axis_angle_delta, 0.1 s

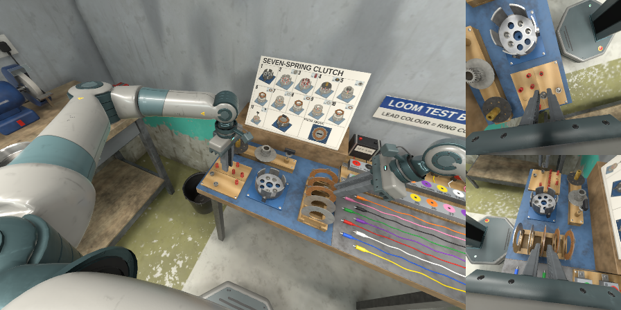R 549 -187 117, 4 50 -87, 100 -9 0, 18. L 537 203 91, 0 0 -100, -98 22 0, 19. Base. Camera 130 28 632, 63 24 -74, 35 -94 0

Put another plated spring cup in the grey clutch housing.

right position: 0.0 0.0 0.0
left position: 0.6 -5.0 1.2; gripper: 1.0
base: 0.0 0.0 0.0
